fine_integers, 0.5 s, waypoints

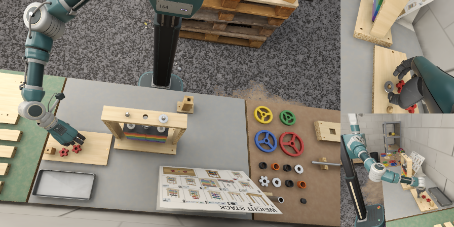R 558 -356 64, 2 1 -100, 50 87 2, 40, tips 15 20 124, 24 74 125, 6 74 125, -10 40 66, -21 39 60. Base. Camera 719 0 933, -35 7 -93, -8 99 10
55751,-35556,6431,8030,30212,221,3971,1530,1967,12402,2376,7445,12514,640,7430,12519,-985,4033,6595,-2111,3884,5977,0,0,0

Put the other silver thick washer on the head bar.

55834,-35483,3160,8049,30286,63,4014,1518,2010,12404,2374,7455,12513,644,7481,12526,-995,4055,6581,-2086,3877,5982,6,-4,1
